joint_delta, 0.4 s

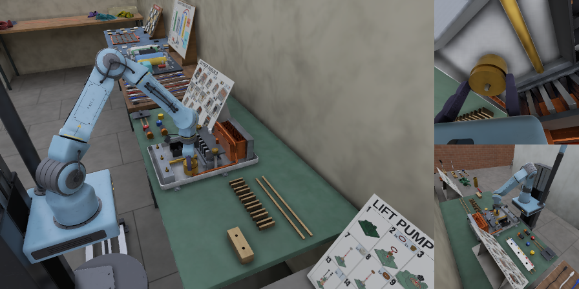R joints -43 44 -46 113 33 51 -23, 522 83 55, 0 0 -100, 36 93 0, 66. Torso joints 456. Base. Camera 284 -844 772, 30 77 -57, 92 -38 -3

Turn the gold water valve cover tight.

R579425636553408396126500
